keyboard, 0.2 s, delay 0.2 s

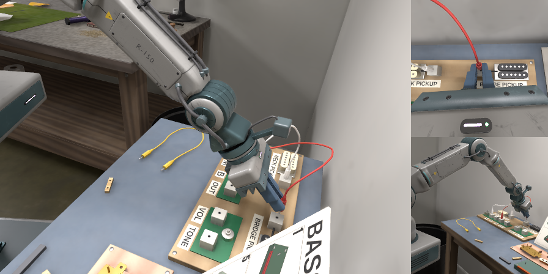R 162 393 365, 62 77 -18, -28 1 -96, 10. Camera 474, 4 57 82, 100 -7 0

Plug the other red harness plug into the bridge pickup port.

> f3 x9
